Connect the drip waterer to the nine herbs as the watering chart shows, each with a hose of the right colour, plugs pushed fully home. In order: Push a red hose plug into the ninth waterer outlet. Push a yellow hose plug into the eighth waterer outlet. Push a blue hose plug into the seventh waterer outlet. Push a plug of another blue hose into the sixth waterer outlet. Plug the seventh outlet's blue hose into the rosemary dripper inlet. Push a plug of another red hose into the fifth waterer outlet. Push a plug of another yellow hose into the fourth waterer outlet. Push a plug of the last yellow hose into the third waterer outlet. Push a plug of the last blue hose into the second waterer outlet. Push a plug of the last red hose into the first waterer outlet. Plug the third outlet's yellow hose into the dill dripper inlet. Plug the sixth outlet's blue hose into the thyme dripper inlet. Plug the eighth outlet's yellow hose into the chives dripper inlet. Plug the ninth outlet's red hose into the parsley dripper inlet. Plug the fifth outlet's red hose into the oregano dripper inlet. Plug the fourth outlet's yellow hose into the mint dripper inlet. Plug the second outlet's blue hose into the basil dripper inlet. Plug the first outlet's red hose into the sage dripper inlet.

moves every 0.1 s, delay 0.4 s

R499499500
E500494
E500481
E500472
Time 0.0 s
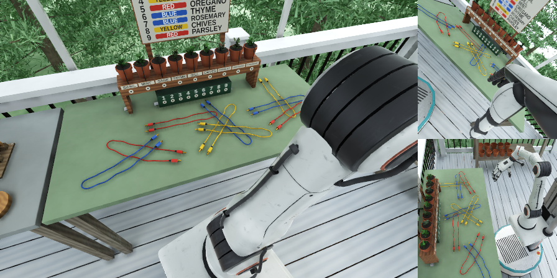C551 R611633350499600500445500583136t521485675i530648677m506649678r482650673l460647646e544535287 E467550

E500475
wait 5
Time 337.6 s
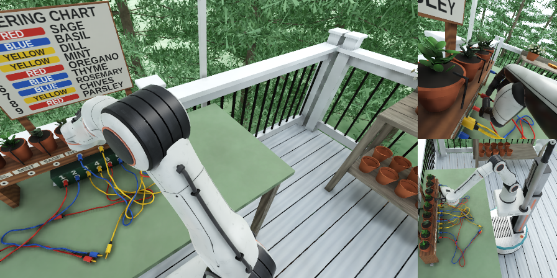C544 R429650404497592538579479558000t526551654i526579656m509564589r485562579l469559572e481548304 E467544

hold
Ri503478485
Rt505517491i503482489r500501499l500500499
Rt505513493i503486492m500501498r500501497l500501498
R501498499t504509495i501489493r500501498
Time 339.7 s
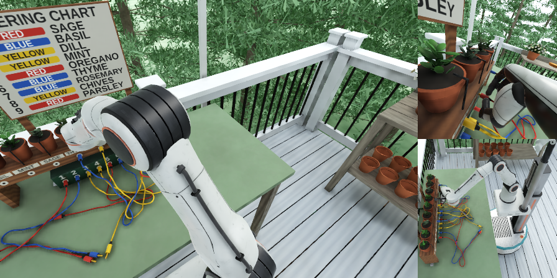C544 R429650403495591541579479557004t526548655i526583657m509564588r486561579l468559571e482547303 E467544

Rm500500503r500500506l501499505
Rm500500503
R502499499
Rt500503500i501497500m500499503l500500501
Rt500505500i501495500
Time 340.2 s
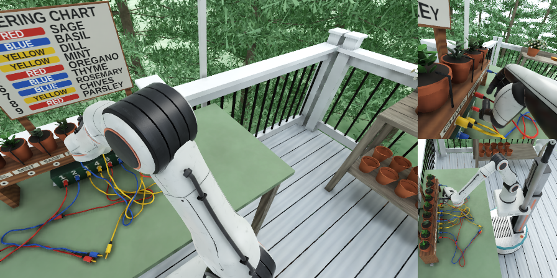C544 R431651401491588547581479555006t525547655i525587657m509563601r486557590l469556582e484545300 E467544

Ri501495500
Rt500503500i500495500
Rt500503500i500495500
Rt500503500i501494500
Rt500504500i501494500
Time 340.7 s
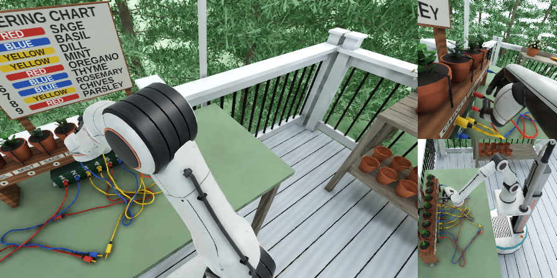C544 R431651401491588547581479555000t525551655i526583657m509562605r486557593l470555585e484545300 E467544

Rt500504500i501494499
R501499500t500505499i500498499
R499499502501500500500t500504497i500495497m500500499r500500499l501500499
R498499504t501505497i501493497m500500496r499501497l501501497
R496498505t501505497i501493497m500500495r500500496l501500496
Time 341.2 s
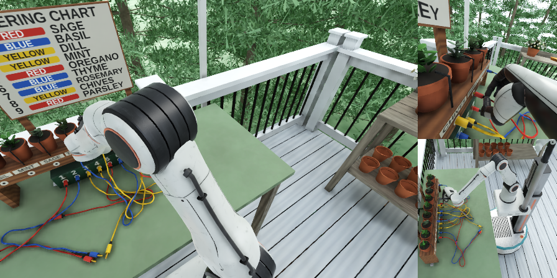C544 R431651401491588547581479555000t524555655i527576658m509562605r486557593l470555585e484545300 E467544

R495498506t502507497i501492496m500500495r500500496l500500496
R493498507i502492495m500500496r500500496l500500496
R492498509t503508496i502491495m500500496r500501496l500501497
R492497510
R492497510t503509496i502490495m500501497r499501497l500501498
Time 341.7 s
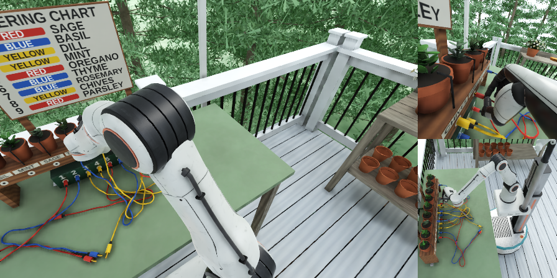C544 R431650402491587548581479554000t523555655i526576658m509562601r486557590l470556581e483546301 E467544

R494498508
Rt502510496i502488494m500501497r500501497l500501498
hold
Rt503511495i503487493m500500497r500502498l501501498
hold
R494498508500499500500t503512494m500501498r499502498l500501498
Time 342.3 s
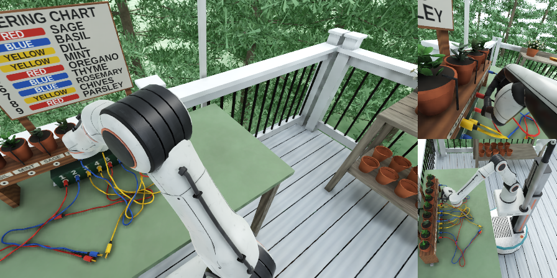C544 R429650403492587548582479554000t523555655i526576658m509563594r486558584l469557576e482546303 E467544

hold
R493498508m500500499r500501498
R497498503t501507496i500492494m500499503r500499502l501499502
R501499498t501497499i499503497m499498510r500498506l501497507
R502499497t500490500i498512499m499499512r500497511l500499507
R503496497t501488501i498513500m500500510r500499506l500499504
